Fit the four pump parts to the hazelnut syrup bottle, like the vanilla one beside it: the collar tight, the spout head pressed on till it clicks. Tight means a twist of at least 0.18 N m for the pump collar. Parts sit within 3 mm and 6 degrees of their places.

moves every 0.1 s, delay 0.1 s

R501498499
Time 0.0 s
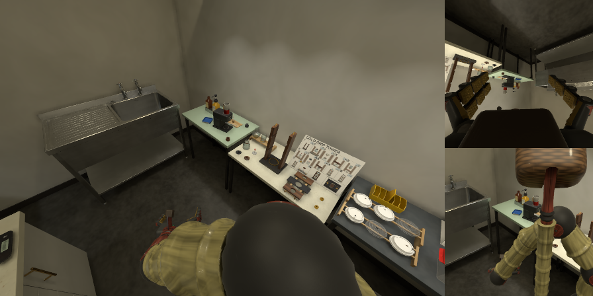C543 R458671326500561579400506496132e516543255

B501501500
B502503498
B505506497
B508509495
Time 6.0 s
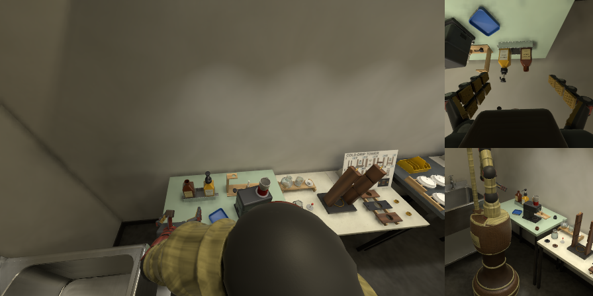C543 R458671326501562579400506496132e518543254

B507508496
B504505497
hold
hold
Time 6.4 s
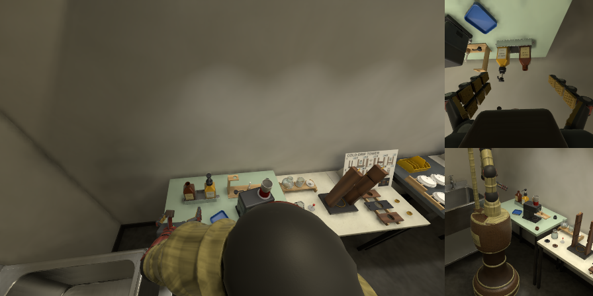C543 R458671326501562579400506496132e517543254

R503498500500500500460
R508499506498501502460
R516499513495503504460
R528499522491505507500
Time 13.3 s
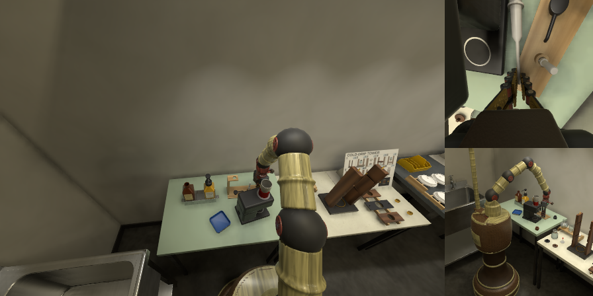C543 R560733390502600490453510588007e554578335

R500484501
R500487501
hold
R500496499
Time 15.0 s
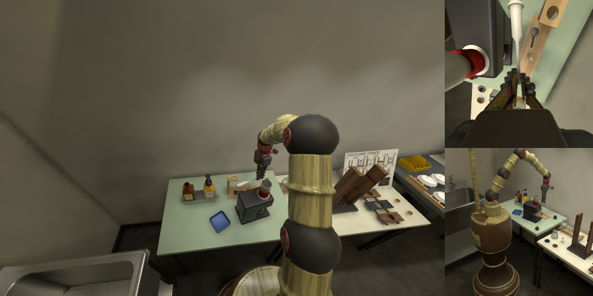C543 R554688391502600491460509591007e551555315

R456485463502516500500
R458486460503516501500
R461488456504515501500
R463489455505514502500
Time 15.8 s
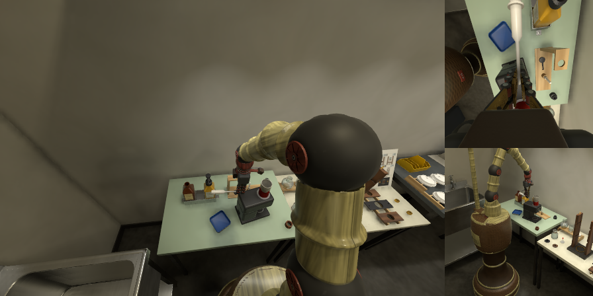C543 R522681359500600502498498600007e540538286

R458526467501510503500
R458528469500509503500
R458530471500509503500
R458531472500508503500
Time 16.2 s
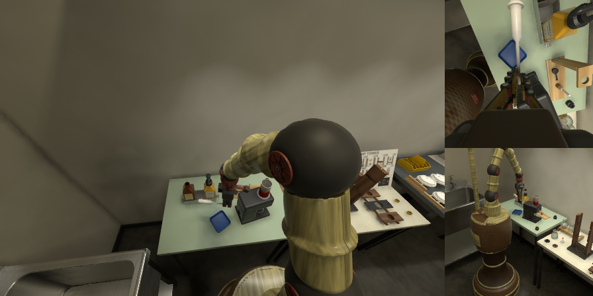C543 R505692346498600504512496599007e533539284

R459532473500508503500
R459533474499508503500
R459534476499508503500
R459535476499507503500
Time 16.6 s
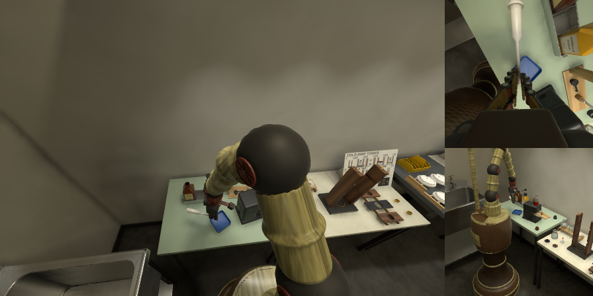C543 R488705336497600504523497597007e521544288

R459535477499507503500
R461536477498507503500
R468538482499506503500
R478540487499504503500
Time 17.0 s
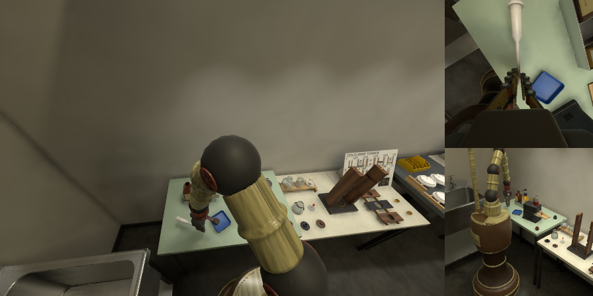C543 R474718328495600503532498595007e506553293

R489535493
R497527497
R500518499
R501512499
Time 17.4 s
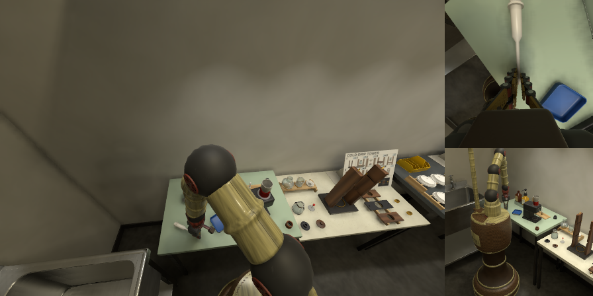C543 R469733324493600503535500593007e497564299

R501506499
R501502499
hold
hold
Re489499509
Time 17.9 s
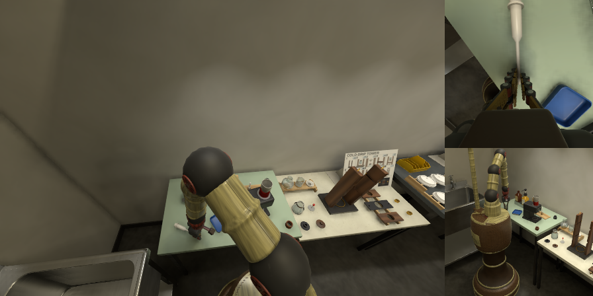C543 R468736324493600503535500593007e495567300

Re489499509
hold
hold
R501499499500500500517
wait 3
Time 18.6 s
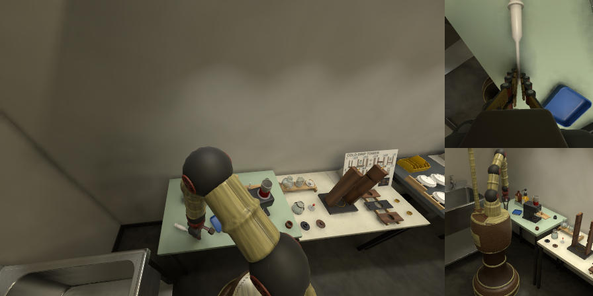C543 R468736324493600503535500593007e495566300

hold
hold
hold
hold
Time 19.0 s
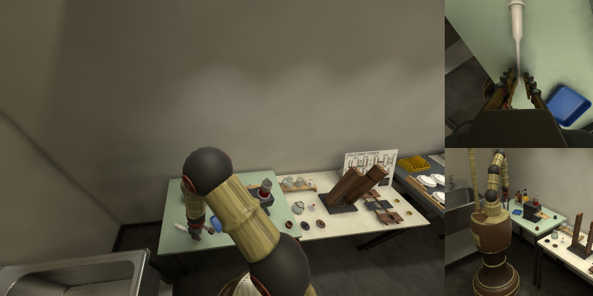C543 R468736324493600503535500594023e495566300

hold
hold
R500490500500501500522
R497480501
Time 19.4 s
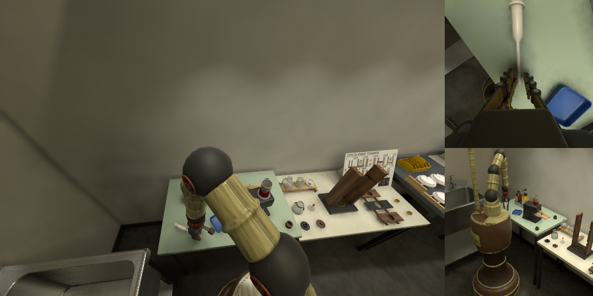C543 R468736324493600502536500593023e495566300

R487470505499502498500
R476469509498503495500
R462476516497505491500
R454487519496506489500
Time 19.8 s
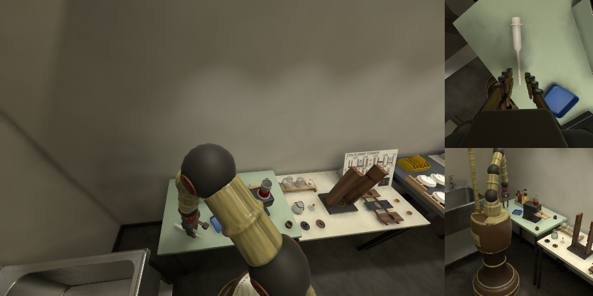C543 R461725327498600501539500592033e495561297

R450493521496507489500
R451494521496507489500
R456494518497506490500
R462495515498505492500
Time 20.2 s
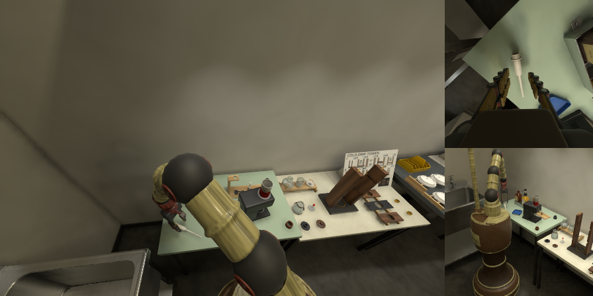C543 R444723334512599495546499589046e484569298

R473496510499504495500
R483496506500503497500
R493497502500501499500
hold
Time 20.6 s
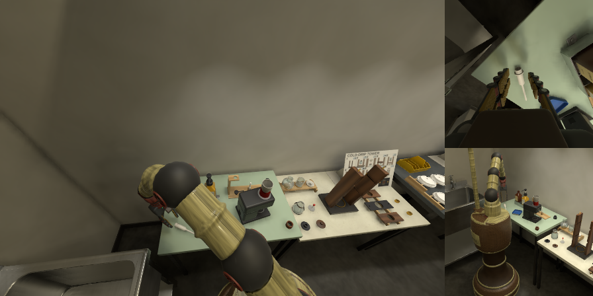C543 R431722339522597492551496586046e477578300

hold
R501498500
hold
hold
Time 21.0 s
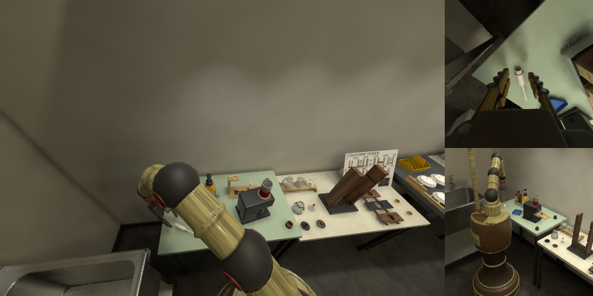C543 R431722339522597492551496586046e476579300

hold
hold
hold
R502498499
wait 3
R504508498
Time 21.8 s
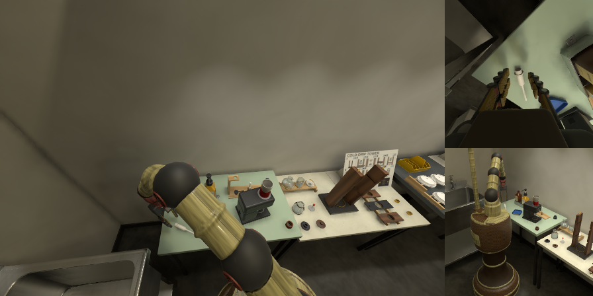C543 R431722339522597492551496586046e476579300

R506518498
R508525497500500499500
R506524497
R505520497500500500500
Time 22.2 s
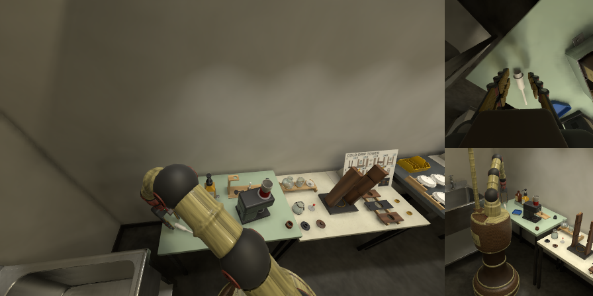C543 R433730339523597492551496586046e474582302

R505514497
hold
R502501498
hold
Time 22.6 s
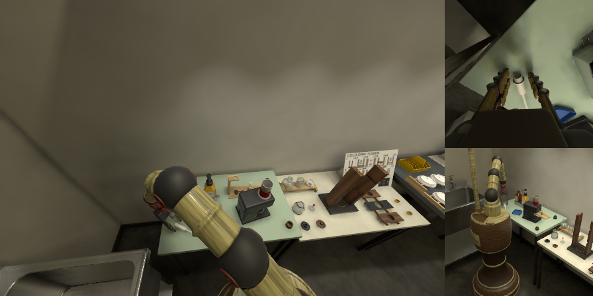C543 R434735338522597491551496586046e473586303

R501499499500500500470
hold
hold
hold
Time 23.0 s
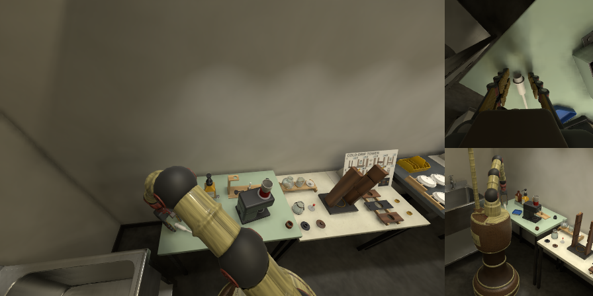C543 R434735338522597491551496586046e473586303

hold
hold
hold
hold
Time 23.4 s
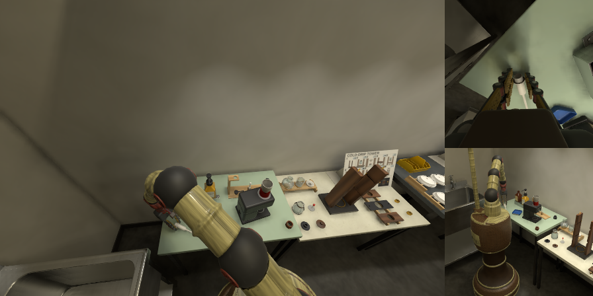C543 R434735338522597491551496586029e473586303

hold
hold
hold
hold
R501489499501501500500
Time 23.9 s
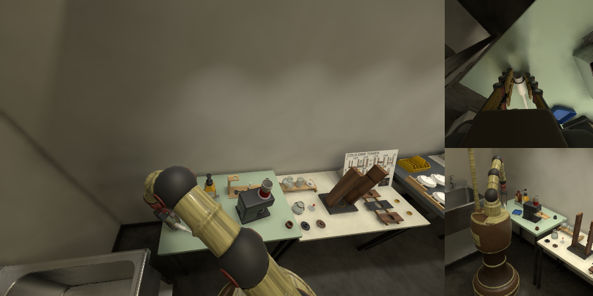C543 R434735338522597491551496586028e473586303

R501478499502502499500
R500472500506506498500
R500474500510510496500
R499477499513513496500
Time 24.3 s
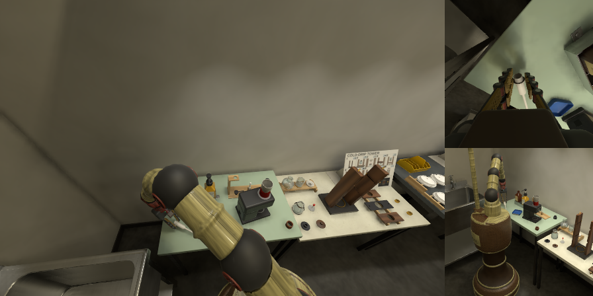C543 R434728338523597495556490582028e474581300

R499478499514514496500
R499476499515514496500
R499474500515514496500
R497471500515513497500
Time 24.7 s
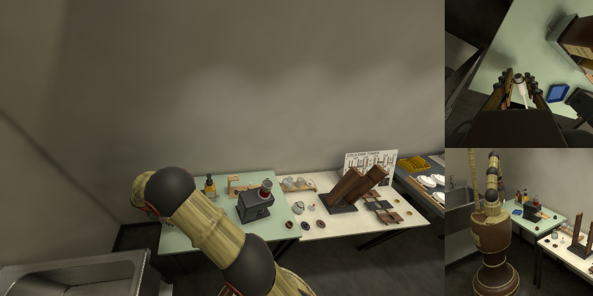C543 R434719338529595510570472566028e475576294

R498469500515513498500
R497465499515513499500
R497462499516514499500
R496457499516513499500
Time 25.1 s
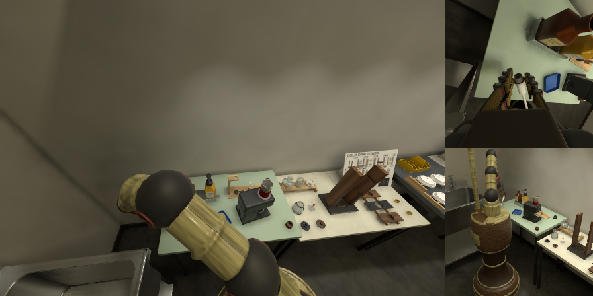C543 R432706339534591524579459545028e475570286

R495454499516513500500
R494449499516512500500
R495446499516512501500
R495445500517512501500
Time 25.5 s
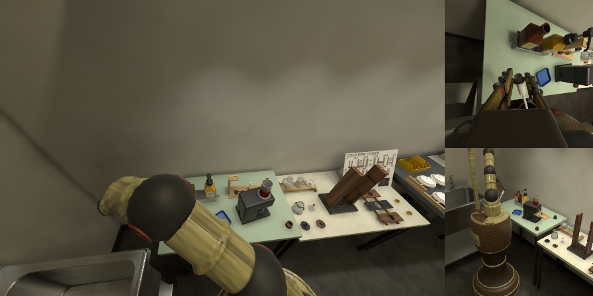C543 R430687339539584537585452520028e478564279

R496448501517512502500
R497454503517512502500
R498460504517511502500
R500467505517510503500
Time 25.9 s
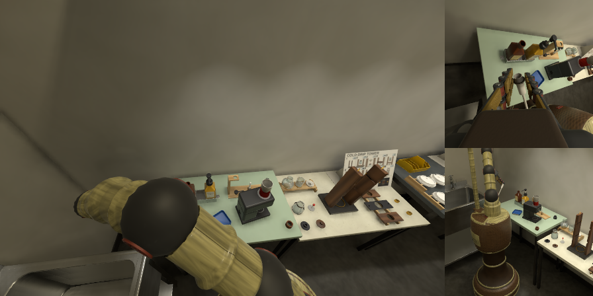C543 R427668340543576549588454493028e480558273

R501471505517510504500
R502474506518510504500
R503477506518509504500
R504480507518509504500
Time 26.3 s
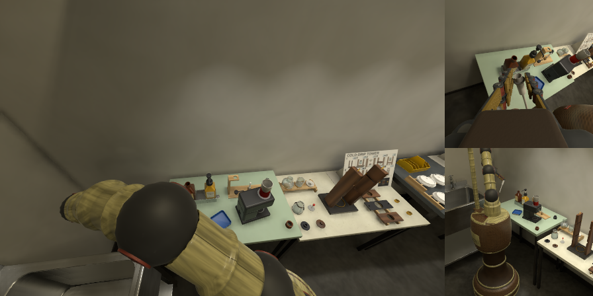C543 R427656343547565560588463471028e481557270

R505482507518508505500
R505484508518508506500
R505485508518507506500
R505487508518507506500
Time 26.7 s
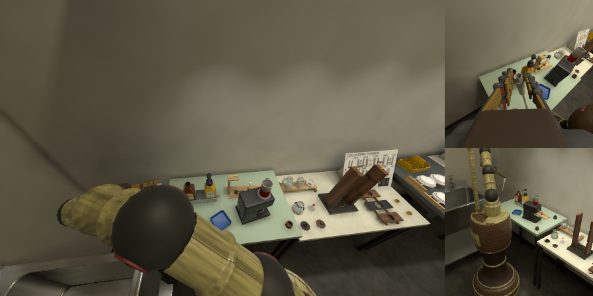C543 R428651346549554568587478455028e480558269

R506489508518506507500
R507491509519505507500
R508492511518505507500
R511495515516504506500
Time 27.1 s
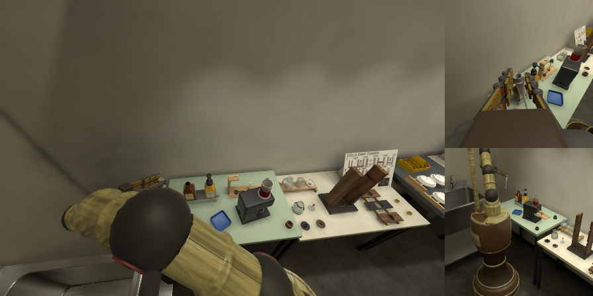C543 R430646351551538577583502444028e479559269

R514498519514503505500
R514502518509501503500
R510503513
R506501506
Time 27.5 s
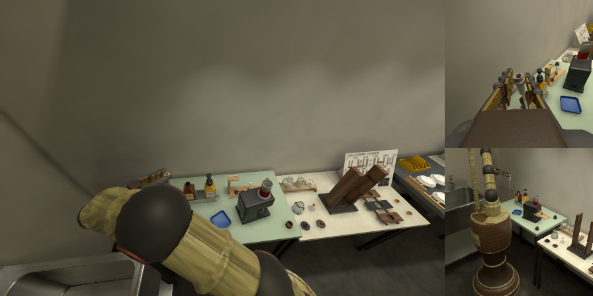C543 R435647358552529580580516442028e478562272

R503500501
hold
hold
hold
